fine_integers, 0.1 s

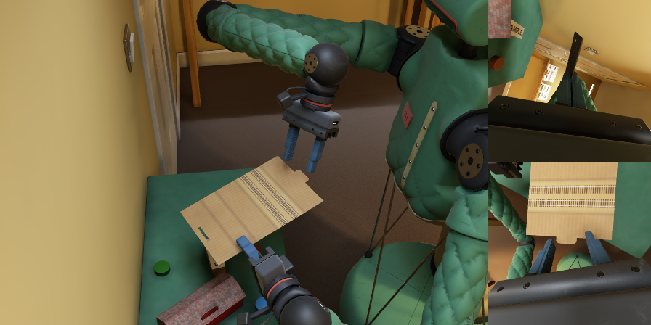R 493 193 236, 29 27 -92, 60 -80 -5, 52. L 636 342 168, 38 -93 0, 18 7 98, 0. Camera 719 1082 1008, -9 -76 -65, -99 15 -3
49305,19311,23586,-27720,-9146,-5483,5247,63619,34230,16807,15059,4481,1526,23

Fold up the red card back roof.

49532,17721,23994,-25196,-12300,-6104,5247,63630,34219,16811,15062,4482,1538,3
